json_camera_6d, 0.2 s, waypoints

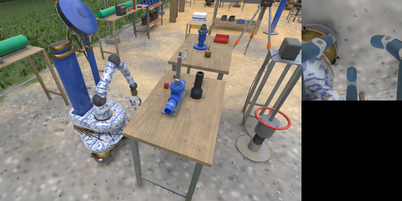R -155 55 1702, 3 77 64, 84 32 -43, 64, tips 0 -40 146, 34 20 147, -35 20 147. Base. Camera 1433, -2 -77 -64
{"arm": {"position": [-0.155, 0.055, 1.702], "rotation": [0.537, -0.549, 0.641, 0.843, 0.323, -0.430], "gripper": 0.064, "thumb": [0.000, -0.040, 0.146], "index": [0.034, 0.020, 0.147], "middle": [-0.035, 0.020, 0.147]}, "base": [0.000, 0.000, 0.000]}

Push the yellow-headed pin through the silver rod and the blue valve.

{"arm": {"position": [-0.155, 0.065, 1.710], "rotation": [0.537, -0.550, 0.640, 0.843, 0.323, -0.430], "gripper": 0.064, "thumb": [0.000, -0.040, 0.146], "index": [0.034, 0.020, 0.147], "middle": [-0.035, 0.020, 0.147]}, "base": [0.000, 0.000, 0.000]}
